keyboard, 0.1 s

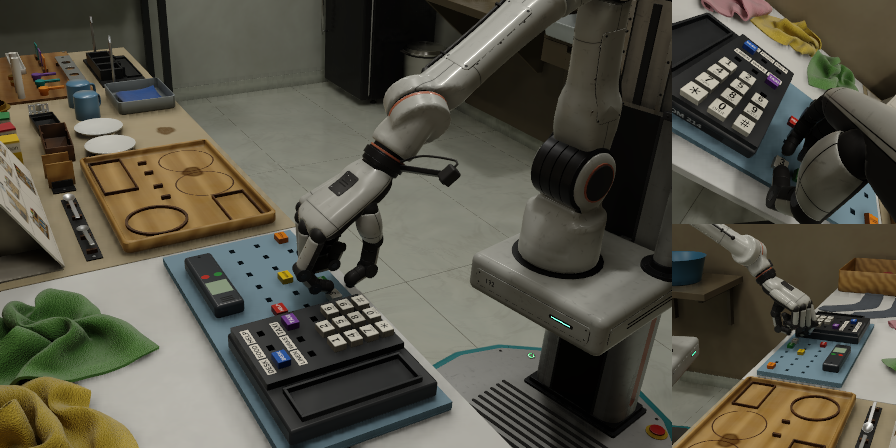R 17 621 957, 0 100 -1, -89 0 -46, 6, tips 25 47 154, 25 87 157, 9 62 105, -14 57 94, -31 56 84. Camera 655, 1 47 88, 100 -2 0

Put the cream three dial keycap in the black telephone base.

> a1 f2 x1
